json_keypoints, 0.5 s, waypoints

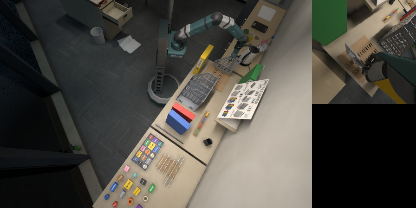R 663 -3 1075, 26 54 -80, -34 -72 -60, 0, tips 20 63 113, 23 76 98, 4 78 105. Base. Camera -101 -1117 2286, -1 37 -93, 100 9 3
{"arm": {"points": [631.9, -68.2, 1170.7, 666.4, 4.3, 1080.9, 659.5, -10.2, 1068.8], "thumb": [20.2, 63.4, 112.7], "index": [23.1, 75.8, 98.4], "middle": [4.3, 77.6, 104.7]}, "base": [0.0, 0.0, 0.000]}

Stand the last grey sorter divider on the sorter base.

{"arm": {"points": [551.2, -149.3, 1308.2, 566.2, -70.7, 1218.3, 562.9, -86.3, 1206.3], "thumb": [21.4, 72.0, 106.0], "index": [23.1, 75.3, 98.7], "middle": [4.3, 76.8, 105.1]}}
